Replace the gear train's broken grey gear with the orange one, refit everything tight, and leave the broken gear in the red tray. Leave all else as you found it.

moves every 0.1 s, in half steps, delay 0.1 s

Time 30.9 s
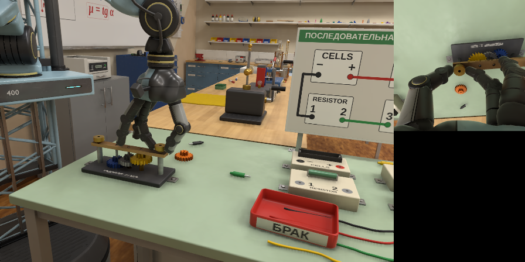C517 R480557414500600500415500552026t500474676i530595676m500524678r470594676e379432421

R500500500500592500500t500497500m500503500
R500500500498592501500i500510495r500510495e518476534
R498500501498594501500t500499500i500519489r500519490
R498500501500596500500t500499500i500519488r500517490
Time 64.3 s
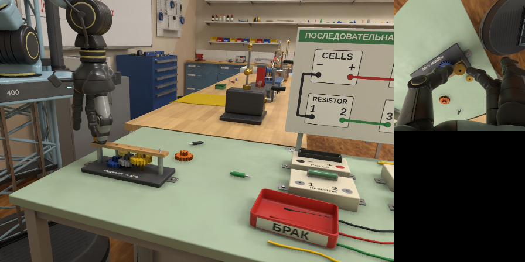C517 R438557428500600500451500587031t500472676i530599675m500527678r470599675e355408439

R501498502500600500500t500499500i500515491r500515491
R500500500500600500500i500512491m500499500r500515490
R500500500501600502500i500506495r500511492
R500500500501600502500i500505496r500509492e527488532
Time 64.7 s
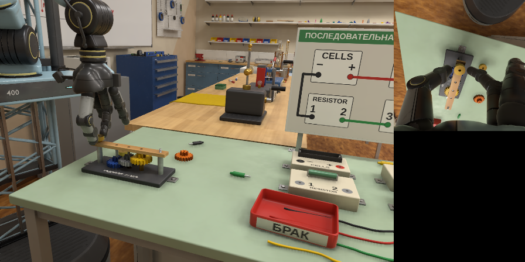C517 R438557428500600500523500597033t500471676i530613667m500528678r470615666e362403448

R500500500498600501500i500507495r500505496
R500500500498600501500r500505496
R501500502498600501500i500505496
R500500500500600500500i500506494
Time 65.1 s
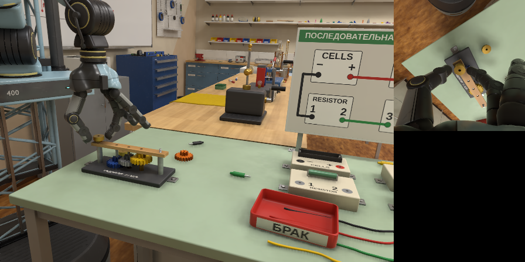C517 R438557428500600500584500555033t500471676i530617664m500527678r470623658e368400456

R498500501500600500500i500506494r500501499
R498500501498600501500r500502498
R500500500498600501500e521494524
R500500500500600500500
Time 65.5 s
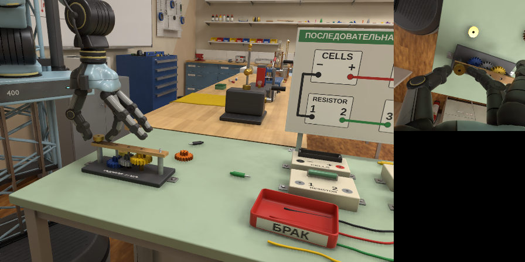C517 R438557428500600500599500483033t500471676i530623658m500527678r470623659e374398463

R499500498500600500500
R501500502498598501500
R501500502498598501500r500503497
R500500500500596500500
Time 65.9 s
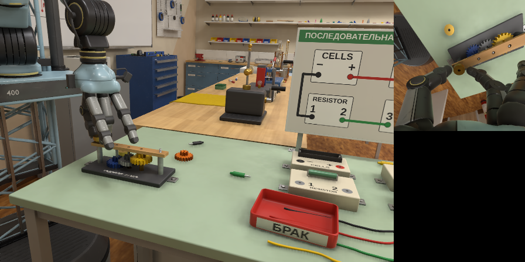C517 R438557428500600500561500420033t500471676i530624657m500527678r470623659e379398468

R499498498500596500500
R500498500498596501500
R501500502498596501500
R501500502498594501500
